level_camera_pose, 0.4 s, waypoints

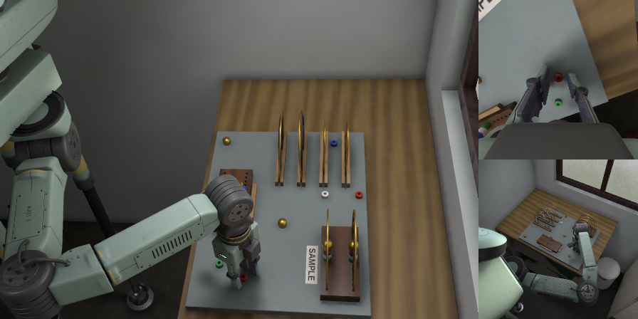R -101 1085 672, 0 100 0, -59 0 -81, 33. Base. Camera 1126, -7 74 67, 100 10 0
R475771418500600500441500419033 B500500500

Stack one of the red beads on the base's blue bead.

R475772418500600500441500419009
